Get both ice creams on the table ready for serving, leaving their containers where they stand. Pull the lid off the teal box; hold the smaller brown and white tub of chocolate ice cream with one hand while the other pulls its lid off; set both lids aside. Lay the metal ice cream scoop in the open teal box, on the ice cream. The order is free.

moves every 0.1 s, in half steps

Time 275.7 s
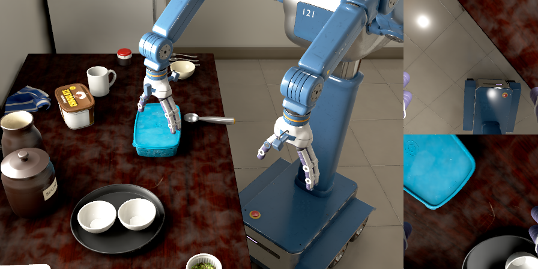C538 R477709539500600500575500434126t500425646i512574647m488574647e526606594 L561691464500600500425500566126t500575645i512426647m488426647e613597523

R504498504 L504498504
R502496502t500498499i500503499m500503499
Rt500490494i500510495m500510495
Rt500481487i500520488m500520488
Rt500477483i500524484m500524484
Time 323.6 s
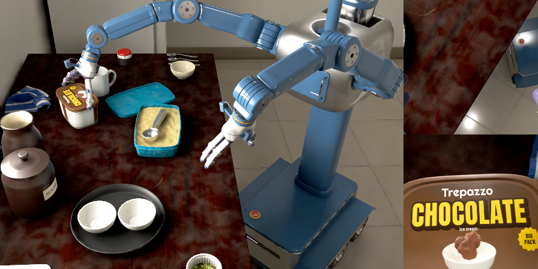C538 R398735604464589473441501581126t500405631i512590636m488593634e498663645 L529706497484595526584499554126t500578644i512424645m488424645e603644537

R520496514500486500500
R518496512502488500500
R516496512502492500500
R514496510500496500500
R512496510500498500500
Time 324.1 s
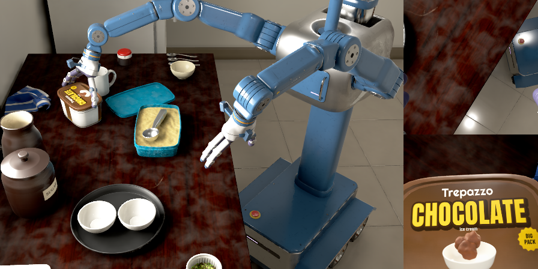C538 R401735605468590469433501574126t500405631i512590636m488593634e498663648 L529706497484595525584499554126t500578644i512424645m488424645e603644537

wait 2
Rt500515509i500490506m500491506
Rt500505503i500497502m500497502
Rt500499499i500501499m500501499
Rt500497497i500503498m500503498
Rt500495496i500506497m500506497
Rt500495495i500509494m500508495
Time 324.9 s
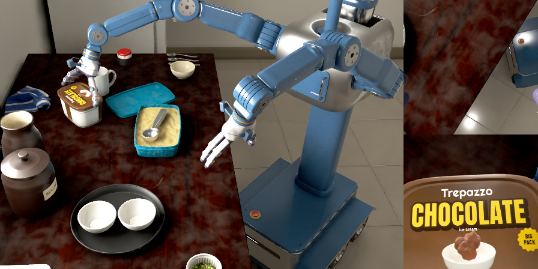C538 R401735605468590469432501573126t500401628i512594634m488597632e498663648 L529706497484595525584499554126t500578644i512424645m488424645e603644537

Rt500497497i500507496
Rt500499499m500501499
R510496508
R512486508
R514474510
R516458512
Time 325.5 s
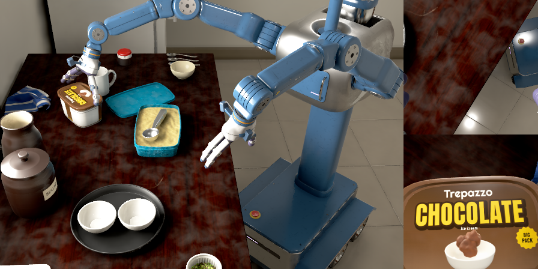C538 R401734605468589469432501573126t500399626i512601629m488600630e498662649 L529706497484595525584499554126t500578644i512424645m488424645e603644537

R518444514
R518436516
R518440516
R518452514
R516468512
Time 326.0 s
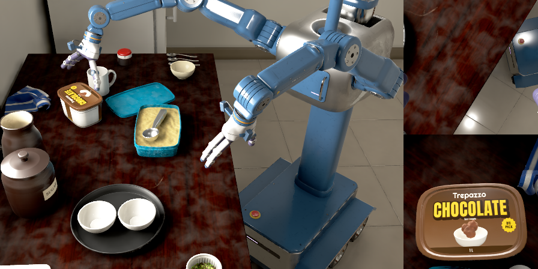C538 R403719607468589469432501573126t500399626i512601630m488600630e501655652 L529706497484595525584499554126t500578644i512424645m488424645e603644537

R512484510
hold
hold
R510498504
R508498496498500504500
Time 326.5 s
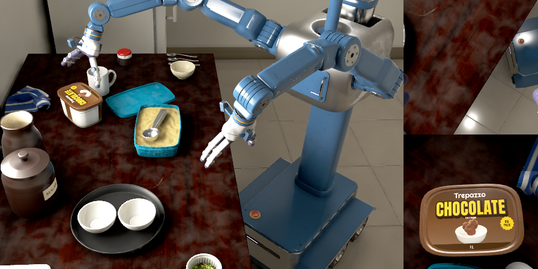C538 R403717607467589469432500573126t500399626i512601630m488600630e502654653 L529706497484595525584499554126t500578644i512424645m488424645e603644537

R504498480494500506500
R501496462490500510500
R499496442486498514500
R499494426482498518500
R498492412478502522500
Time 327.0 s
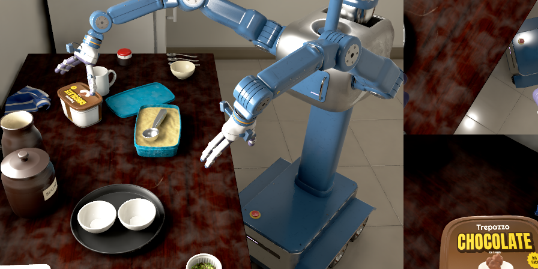C538 R401716591458581458431501572126t500399626i512601630m488600630e502654649 L529706497484595525584500554126t500578644i512424645m488424645e603644537

R498492406476504524500
R498492402474506526500
R500494402472512525500
R504496412474518526500
R505502426476524526500
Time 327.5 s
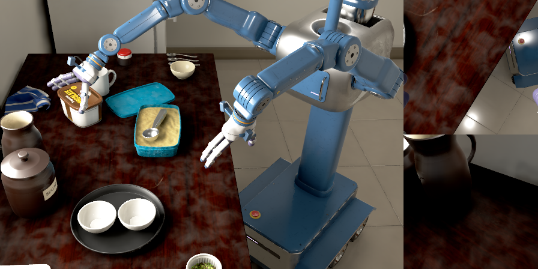C538 R399715564437558448438503578126t500399626i512601630m488600630e504652637 L529706497484595525584500554126t500578644i512424645m488424645e603644537

R509510446480530526500
R513514466484538526500
R508504486486546526500
R502496512488554526500
R501490536488560524500
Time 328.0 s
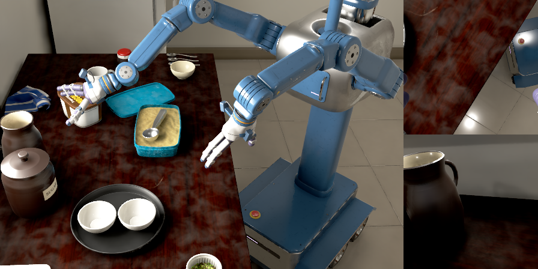C538 R399716558413536468467505594126t500399626i512601630m488600630e508652622 L529706497484595525584500554126t500578644i512424645m488424645e603644537

R503480552490566520500
R515484560492568516500
R531492563494566510500
R547504561498562502500
R559512557500560496500
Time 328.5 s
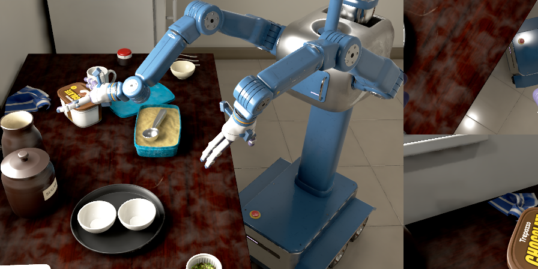C538 R405714574407525526529509595126t500399626i512601630m488600630e513655609 L529706497484595525584500554126t500578644i512424645m488424645e603644537

R567518549502554492500
R571522541502548488500
R569524533502540486500
R560518525502534488500
R550514519502526490500
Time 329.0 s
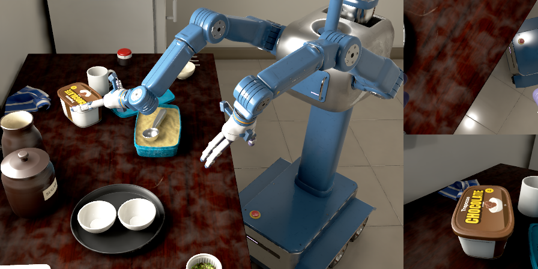C538 R422720583425532558562502578126t500399626i512601630m488600630e518658601 L529706497484595525584500554126t500578644i512424645m488424645e603644537

R536510513502516492500
R522502508502510496500
R510498506
hold
hold
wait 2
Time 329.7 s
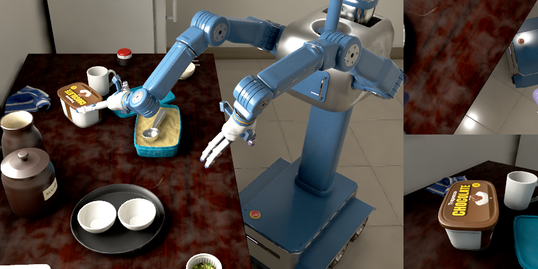C538 R426722584430534563567500574126t500399626i512601630m488600630e519659599 L529706497484595525584500554126t500578644i512424645m488424645e603644537

R498506510t500507507i500493504m500492505
R494520516t500512510i500488507m500487508
R486540522500502500500t500512510i500488507m500487508
R478554526t500514510i500489507m500489507
R471560531500502500500t500512508i500487508m500488508
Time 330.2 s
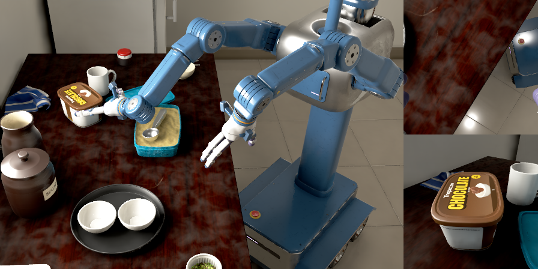C538 R421731587431534564568499574126t500414639i512587638m488586639e515666599 L529706497484595525584500554126t500578644i512424645m488424645e603644537

R469560537t500501500i500497502m500499501
R469552539t500505502i500496502m500496502
R469544543t500503502i500497502m500496503
R471530539t500501502i500497503m500496503
R477520538t500501501i500498502m500496502
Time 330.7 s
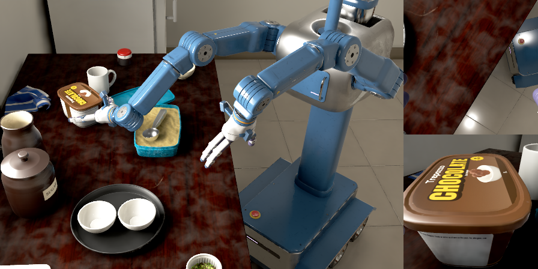C538 R412744595431534564568499573126t500419642i512581642m488580644e509679603 L529706497484595525584500554126t500578644i512424645m488424645e603644537

R483512532m500498501
R487508528t500510504i500493503m500491504
R494500522t500502501i500497501m500500501
R500500518t500506503i500493503m500495502
Rt500497499i500501500m500503498
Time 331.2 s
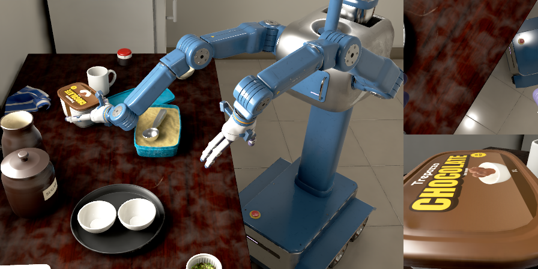C538 R407747600431534564568500573126t500423644i512576645m488575646e507683605 L529706497484595525584500554126t500578644i512424645m488424645e603644537

R508494510
Rt500497499
hold
Rt500507502i500494502m500496502
Rt500516502i500487502m500490502
hold
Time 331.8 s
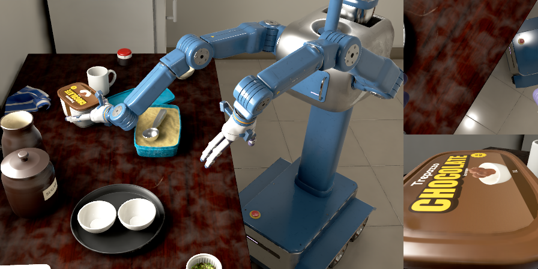C538 R407747600431534564568500574126t500428645i512572646m488573646e507683605 L529706497484595525584499554126t500578644i512424645m488424645e603644537

Rt500511500i500488500m500486501
Rt500506500i500489500m500488500
Ri500489500m500488500
Rt500492500i500489500m500489500
Rt500492500i500501500m500488500
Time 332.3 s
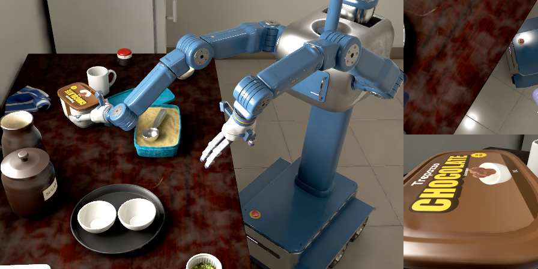C538 R407747600431534564568500574103t500436646i512557647m488555647e507683605 L529706497484595525584500554126t500578644i512424645m488424645e603644537

Rt500505502i500496501m500497501
Rt500527503i500484501m500486501
Rt500544500i500470499m500474499
Rt500544497i500465497m500466497
Rt500544495i500462496m500463495
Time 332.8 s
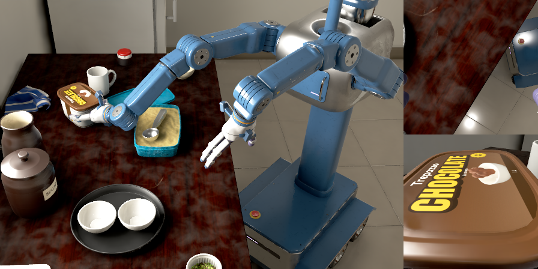C538 R407747600431534564568499574094t500441647i512554647m488551647e507684605 L529706497484595525584499554126t500578644i512424645m488424645e603644537

Ri500463495m500463494
hold
R510488510m500465495
R510480508
R512466504500498502500
R520456496500492502500
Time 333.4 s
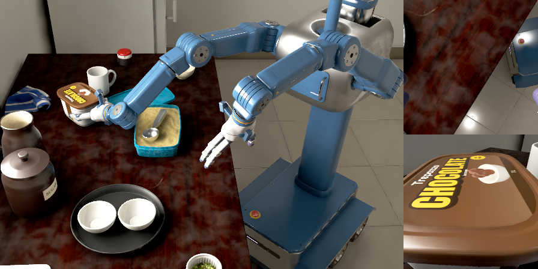C538 R407746600431535564568499574092t500442646i512552647m488550647e507680606 L529706497484595525584499554126t500578644i512424645m488424645e603644537

R532446487500482502500
R546444477500472502500
R561448463500460502500
R571456455500452502500
R579460449502446500500
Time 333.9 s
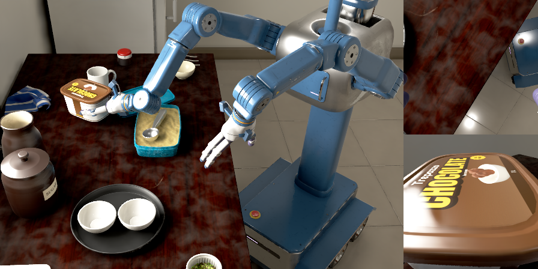C538 R417734592416534543546500589092t500442646i512552647m488550647e513654610 L529706497484595526584499554126t500578644i512424645m488424645e603644537

R581462447502444500500
R583466448500442500500
R583468448500442502500
R579472447500444502500
R579474445500442500500
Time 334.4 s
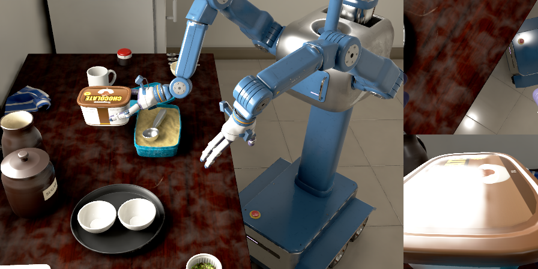C538 R440726574407534490489500599092t500442646i512552647m488550647e522636619 L529706497484595526584499554126t500578644i512424645m488424645e603644537

R579478445500440500500
R579480447500440502500
R575484447500442502500
R573486445500442500500
R575488445500440500500
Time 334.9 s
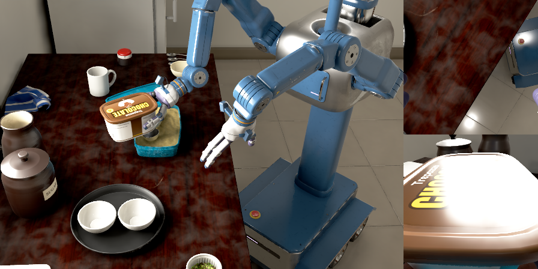C538 R461722556426535443439500579092t500442646i512552647m488550647e523630630 L529706497484595526584499554126t500578644i512424645m488424645e603644537

R575492447498440502500
R573494445498440502500
R571498445498442500500
R571500443498440500500
R571504443498440502500
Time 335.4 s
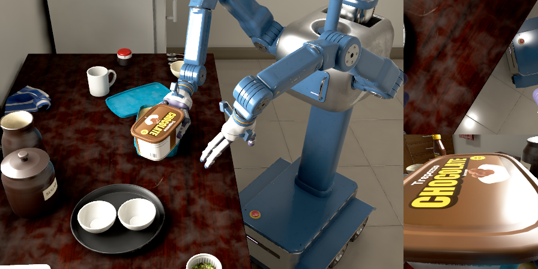C538 R481722541462535414409500541092t500442646i512552647m488550647e521631633 L529706497484595525584499554126t500578644i512424645m488424645e603644537

R571506443498440502500
R573510441498440500500
R573514439498440500500
R573516437498440500500
R575520437498440500500
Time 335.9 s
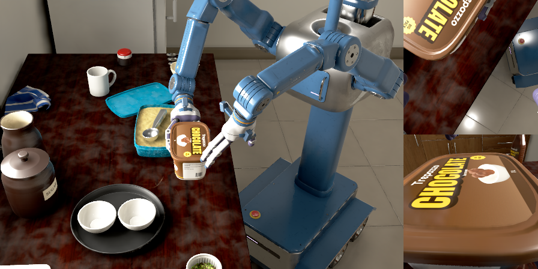C538 R503726523517535408402500482092t500442646i512552647m488550647e522637617 L529706497484595525584500554126t500578644i512424645m488424645e603644537

R575522437498440500500
R567522443498448500500
R559520451498454500500
R543514467496468500500
R528508481496480500500
